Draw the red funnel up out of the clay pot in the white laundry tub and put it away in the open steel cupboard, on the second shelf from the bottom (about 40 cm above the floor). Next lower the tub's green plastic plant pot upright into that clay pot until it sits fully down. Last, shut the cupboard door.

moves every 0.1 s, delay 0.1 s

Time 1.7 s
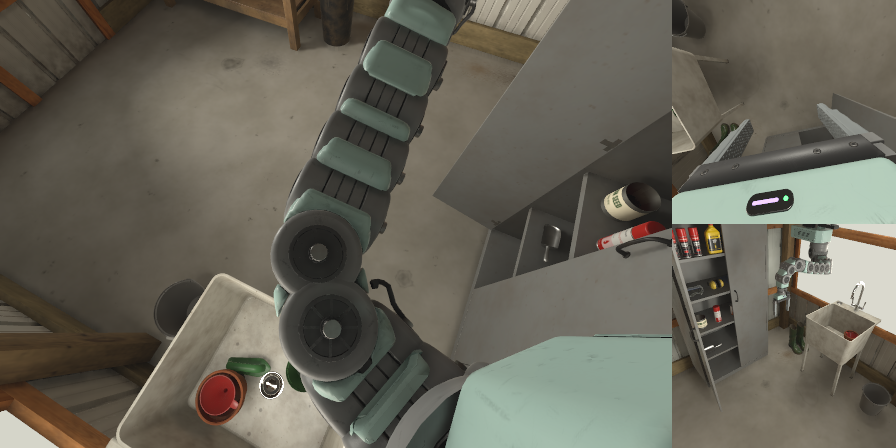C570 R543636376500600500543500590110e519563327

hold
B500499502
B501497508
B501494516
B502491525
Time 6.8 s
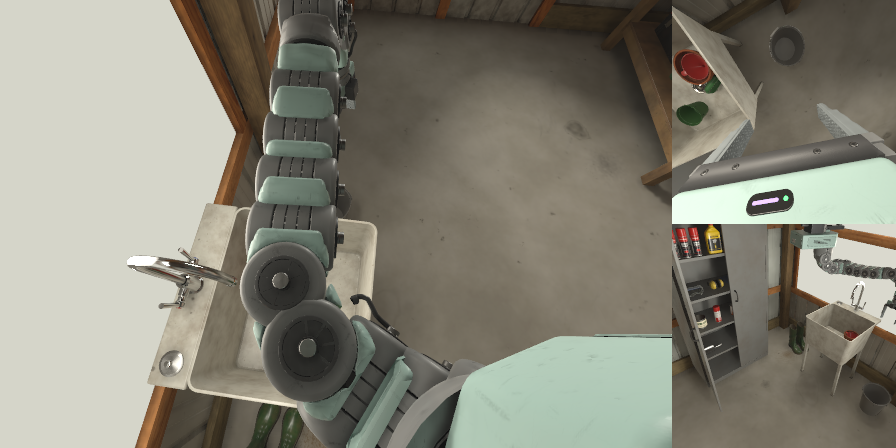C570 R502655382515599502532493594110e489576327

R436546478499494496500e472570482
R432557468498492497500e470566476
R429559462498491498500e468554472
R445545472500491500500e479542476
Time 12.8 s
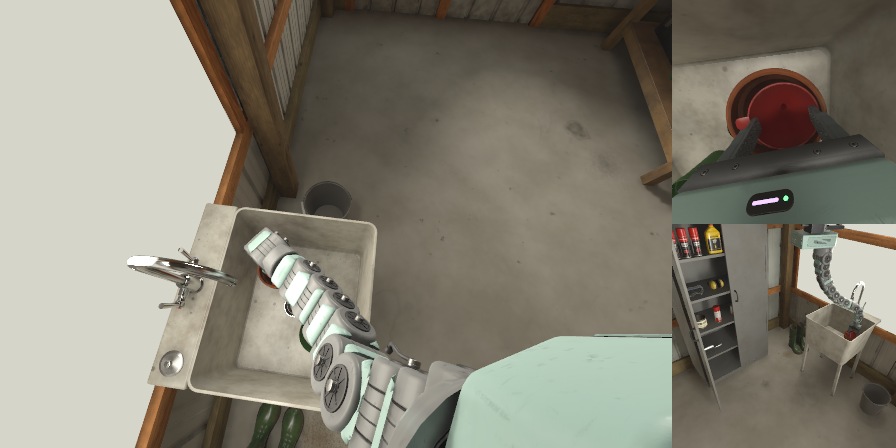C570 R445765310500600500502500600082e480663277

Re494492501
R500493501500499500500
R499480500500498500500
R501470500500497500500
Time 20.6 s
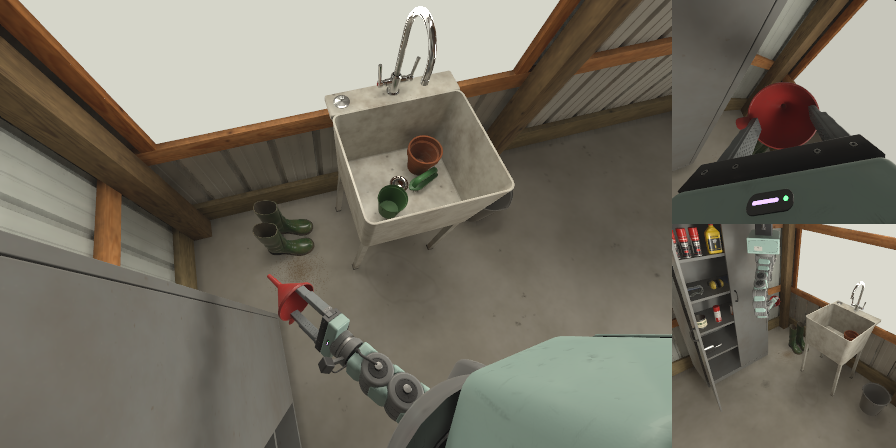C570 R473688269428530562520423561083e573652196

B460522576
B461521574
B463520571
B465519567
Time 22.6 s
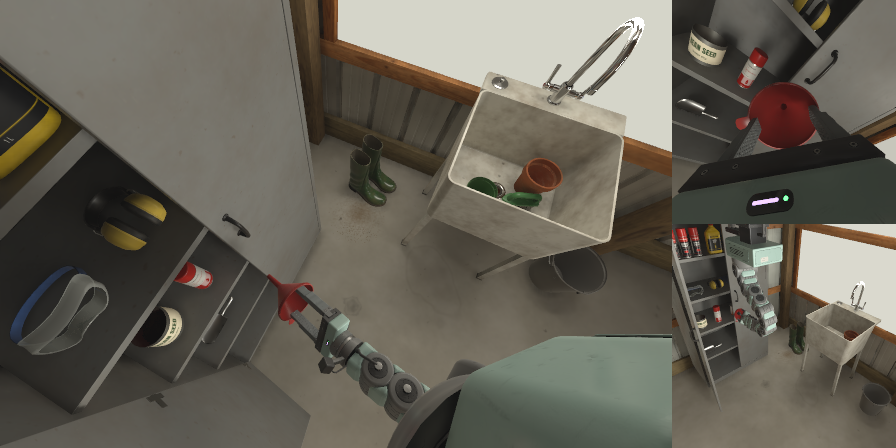C570 R473688269428530562520423561083e573652196

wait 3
R500502500
R500506500e500506500
R500511500e501512501
R500514500e501516502
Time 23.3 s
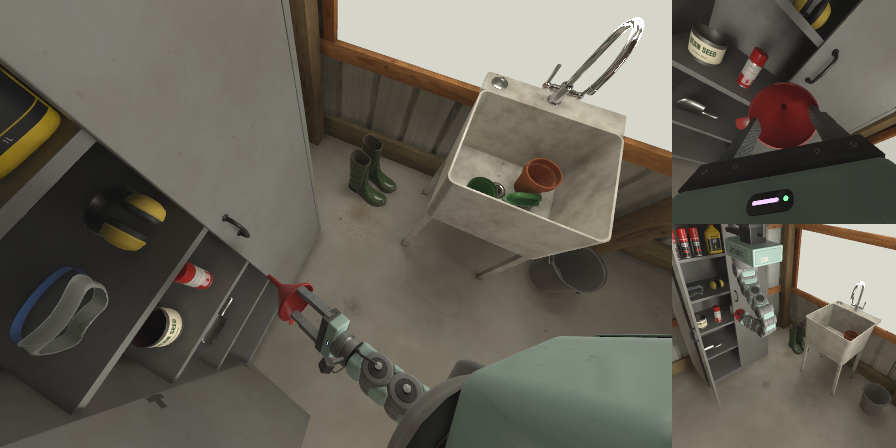C570 R473688269428530562520423561083e572652195

R500518500e501518501
R500522500e498521498
R500525500e496523494
R500525500e496523495
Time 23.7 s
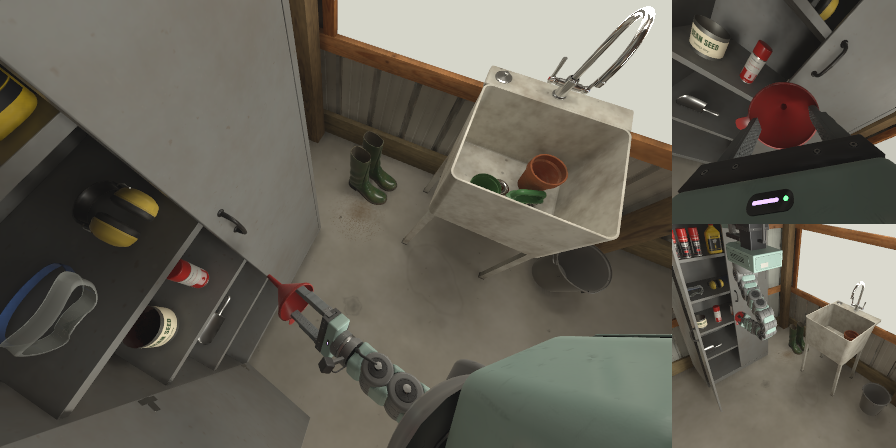C570 R473688270428530562520423561083e572652195

R500521501e500520500
R500518500e501519502
R500519500e501520501
R500521500e500521500
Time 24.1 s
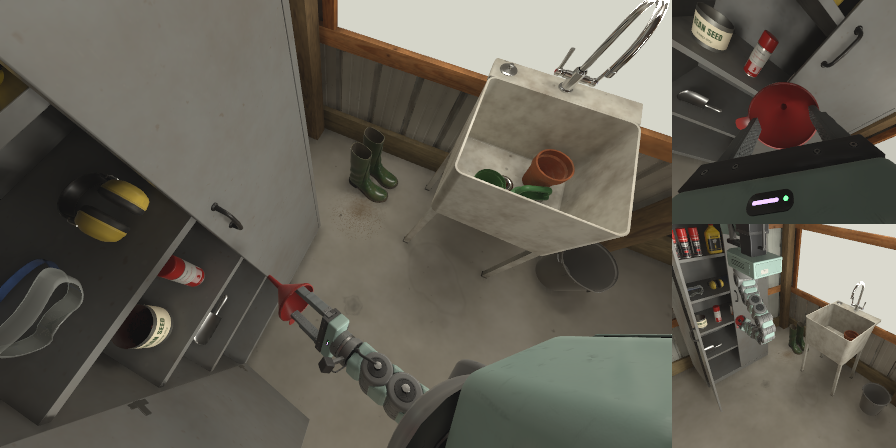C570 R473689269428530562520423561083e571653194

R500521501e500521500
R500520500e500520501
R500519500e500519500
R500518500e500519500
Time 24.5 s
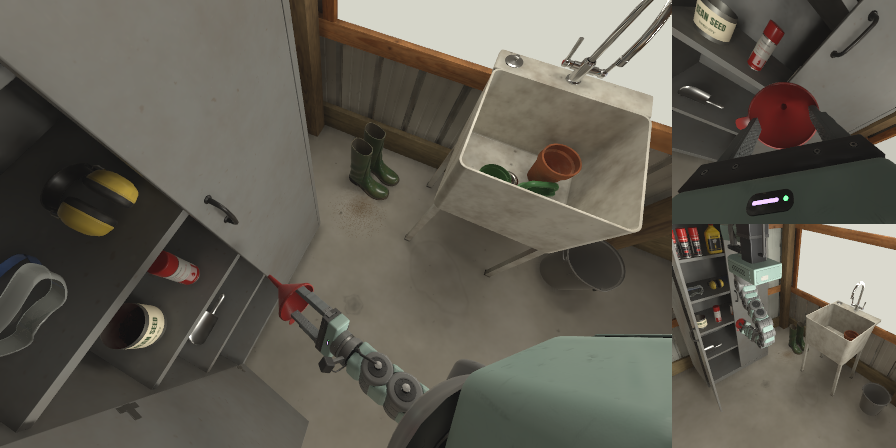C570 R473690270428530562520423561083e571653194

R500518500e501519501
R501519501e501519501
R500520499e500520499
R500521500e499521499
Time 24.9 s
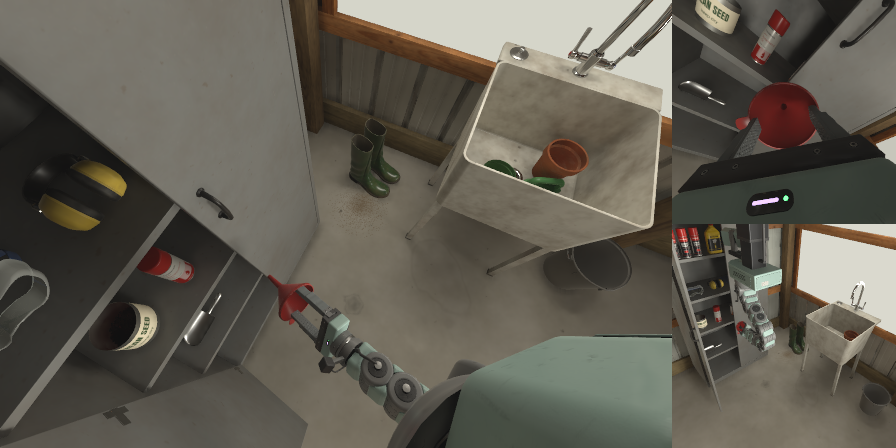C570 R473689270428530562520423561083e572653194

R500521500e499521500
R500519500e500520500
R500520500e500521500
R500522500e500522500
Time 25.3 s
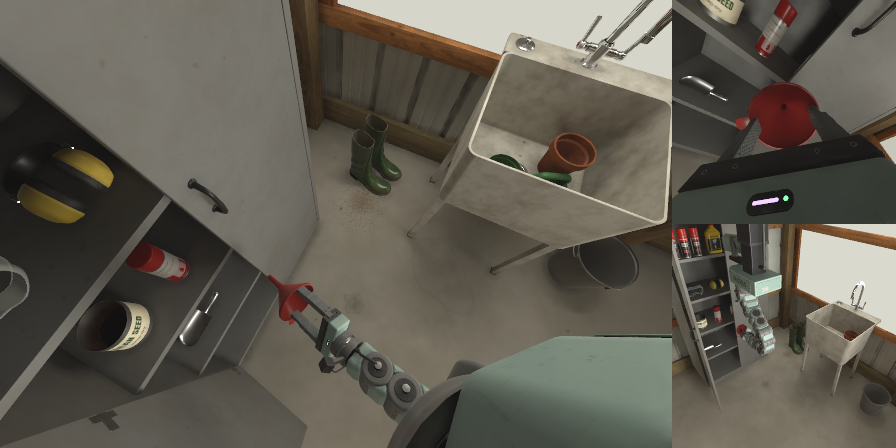C570 R473689269428530562520423561083e571653194

R500522500e500522500
R500521500e500521501
R500519500e501519502
R500518500e500519501
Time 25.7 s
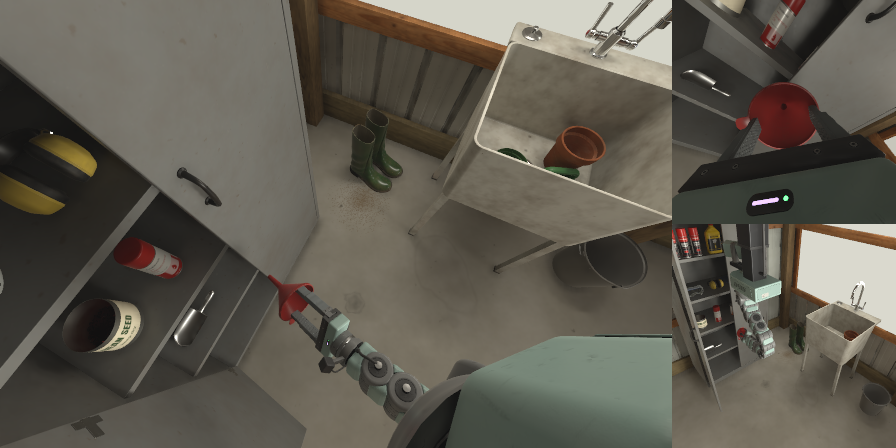C570 R473689269428530562520423561083e571653194

R500520500e500520499
R500521500e500521500
R500521500e500521500
R500520500e500521500
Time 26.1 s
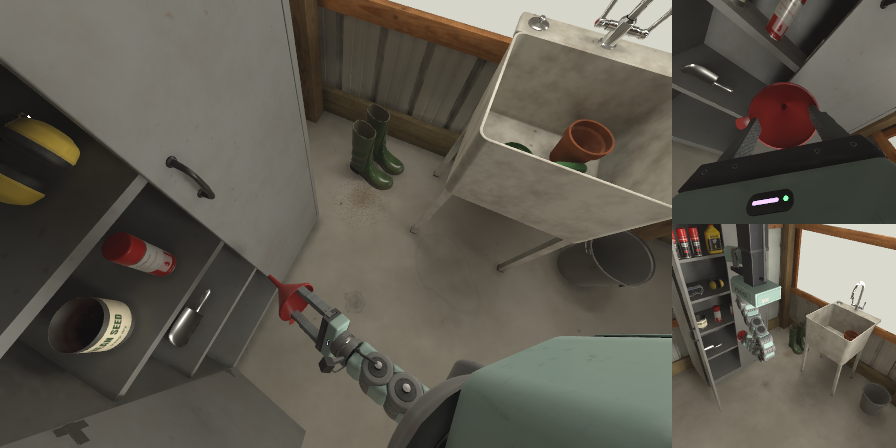C570 R473689270428530562520423561083e571653194

R500520500e500521501
R500519500e502519502
R500515500e504517505
R500511500e504513505
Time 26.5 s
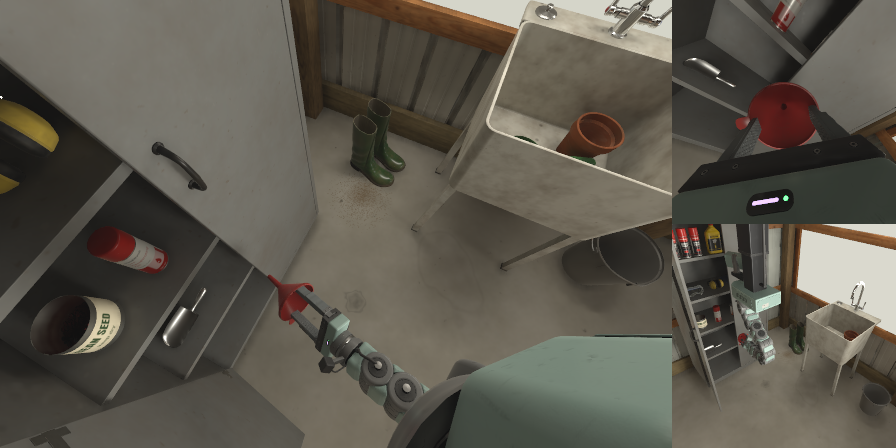C570 R473689270428530562520423561083e572653194

R500507500e501508502
hold
hold
hold
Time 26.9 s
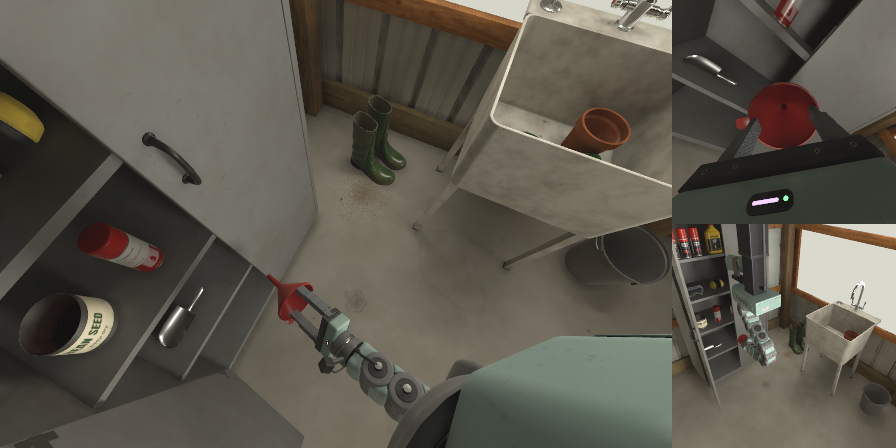C570 R473688270428530562520423561083e573652196

hold
hold
hold
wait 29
R494507503
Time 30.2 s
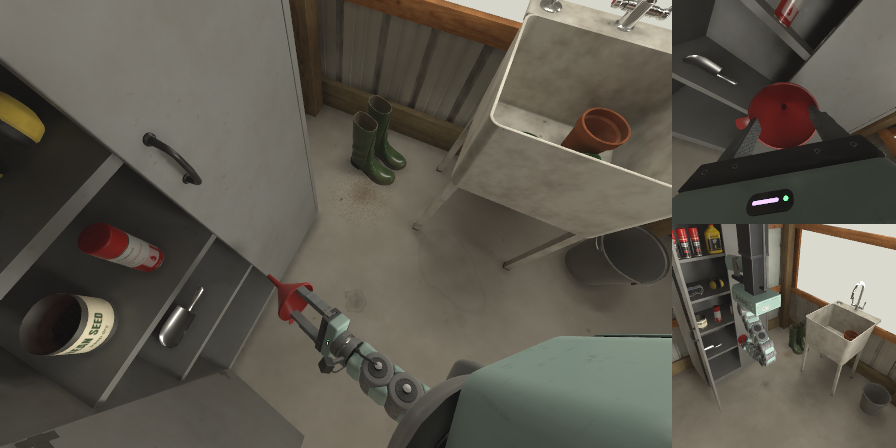C570 R473688270428530562520423561083e573652196

R489514506499499500500e483513497
R485515508
R485513508e483516504
R483518509
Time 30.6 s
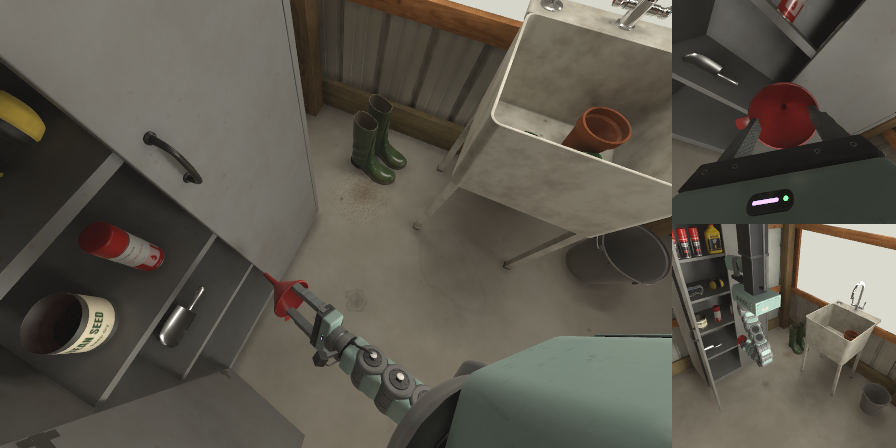C570 R469693272427530561520423561083e567656196

R473527509499499500500
R465532512498498500500
R463534513
R462534511498499499500
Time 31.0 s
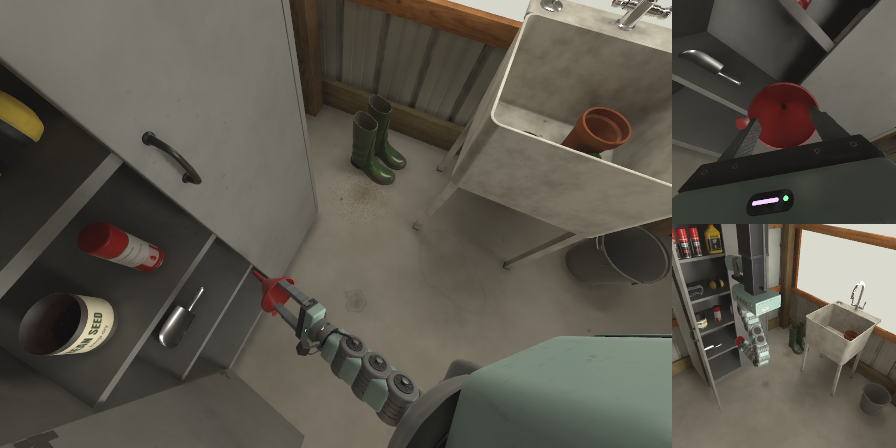C570 R456704277426531560519424563083e556666199

R460533509498498499500
R460531510498498498500
R460531510497498498500
R459530509
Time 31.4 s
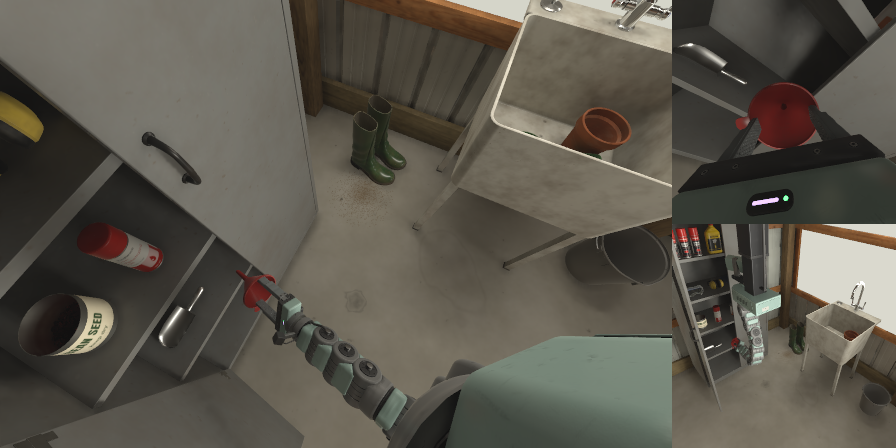C570 R439718281425532558518425564083e537675204

R458528510497499498500
R457528510497498498500
R457526512497498498500
R459524513497498498500
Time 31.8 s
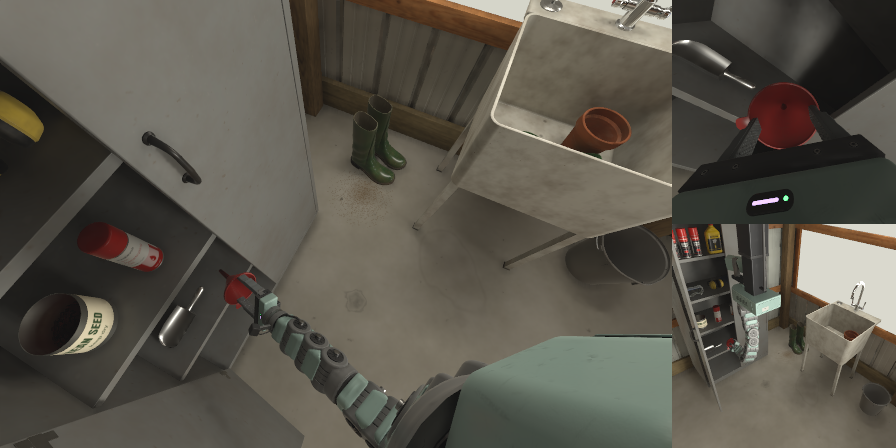C570 R420730284424534556516427567083e517681210

R463521516
R467518519
R471517520
R475515520
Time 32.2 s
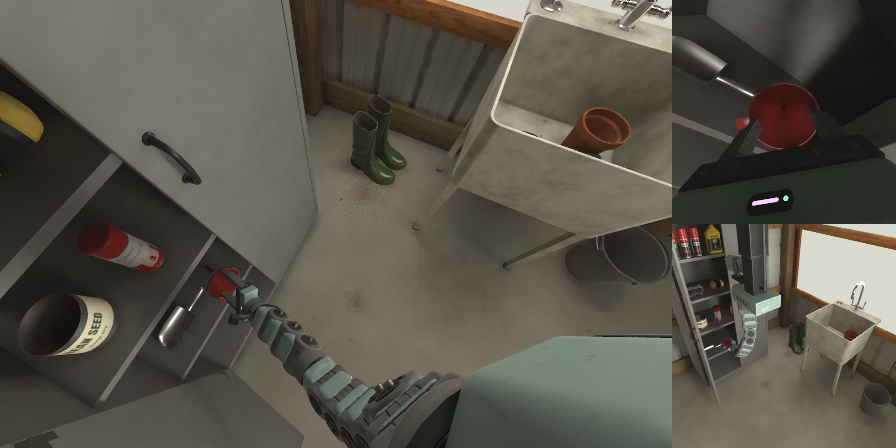C570 R403737291424536554515428568083e497681219

R484513515
R491511510
R497511505
R498509503
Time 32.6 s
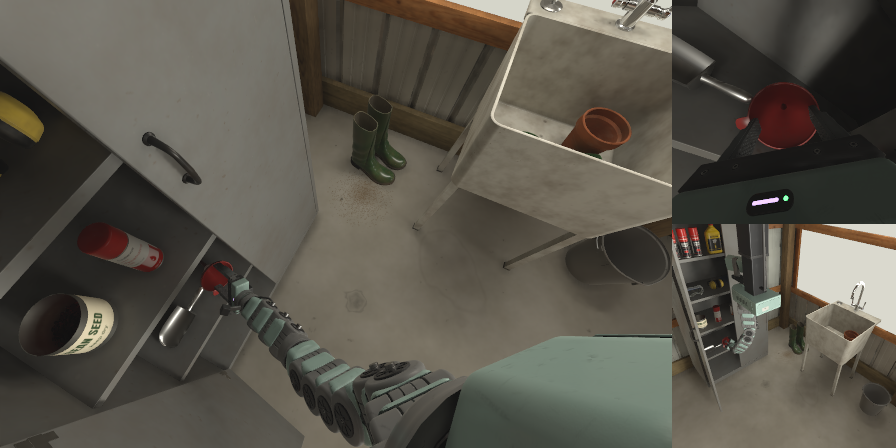C570 R396742296424536554514428568083e486680229

hold
hold
R500501499
hold
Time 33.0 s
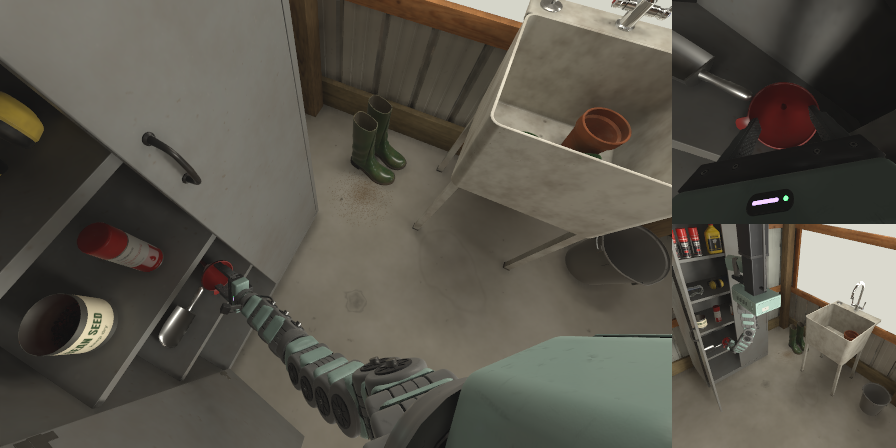C570 R395743297424537554514429569083e485680232

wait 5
R500500500500500500497
hold
hold
hold
